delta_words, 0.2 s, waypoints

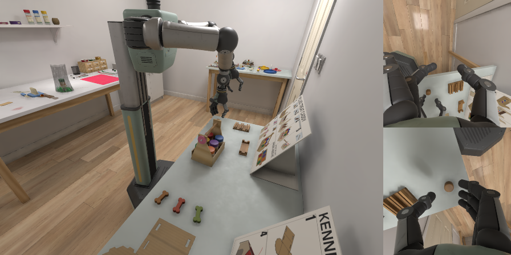R 191 503 1020, 0 100 0, -69 0 72, 46, tips 0 -33 145, 23 31 147, 0 31 146, -23 31 147. L 325 393 1201, 34 94 -3, 83 -31 -46, 41, tips 0 30 145, 23 -101 131, 0 -29 147, -23 -102 129. Base. Camera 566, 1 51 86, 100 -2 0

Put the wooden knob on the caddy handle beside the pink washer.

R down 13 away 3 close 7t500505500i500495500m500495500r500494500 L tipaway 0 open 1t500501499i500498498m500500499r500500500 B500500500
